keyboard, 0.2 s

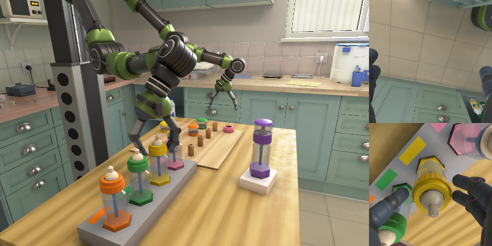R -78 271 577, 2 100 1, 90 -2 44, 56, tips 0 -37 145, 12 36 146, -12 35 147. L 203 367 1300, 0 100 0, -96 0 26, 126, tips 0 75 145, 12 -74 147, -12 -74 147. Base. Camera 1262, -1 33 94, 100 2 0

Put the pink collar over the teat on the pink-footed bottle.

R> r1 q7 x1 thumb 0 0 1
